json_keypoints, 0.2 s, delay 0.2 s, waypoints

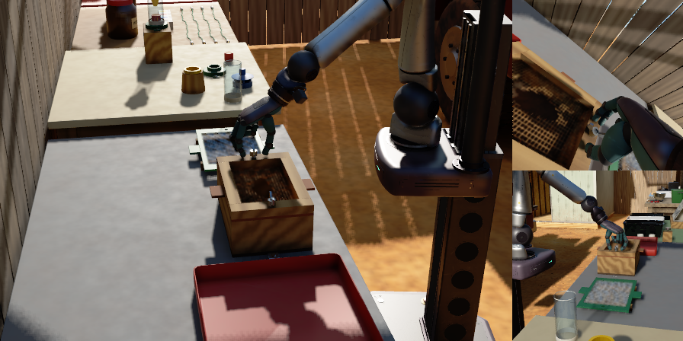R 476 173 134, 5 1 -100, 98 20 5, 41, tips 15 18 124, 24 74 125, 6 73 125, -10 40 67, -21 39 60. Base. Camera 399 1802 870, 4 -90 -44, -100 -4 0
{"arm": {"points": [470.2, 172.1, 254.2, 446.2, 167.0, 132.9, 505.5, 179.1, 135.8], "thumb": [15.4, 18.0, 124.2], "index": [23.6, 73.7, 125.4], "middle": [6.3, 73.4, 125.4], "ring": [-9.9, 40.5, 66.6], "little": [-21.3, 39.1, 60.1]}, "base": [0.0, 0.0, 0.000]}

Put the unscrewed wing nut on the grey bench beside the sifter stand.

{"arm": {"points": [470.7, 171.8, 253.9, 453.4, 168.1, 132.9, 499.2, 177.4, 135.2], "thumb": [15.4, 24.4, 124.2], "index": [23.6, 65.4, 125.4], "middle": [6.3, 65.1, 125.4], "ring": [-10.1, 40.0, 66.0], "little": [-21.5, 38.5, 59.6]}, "base": [-0.3, -0.2, 0.000]}
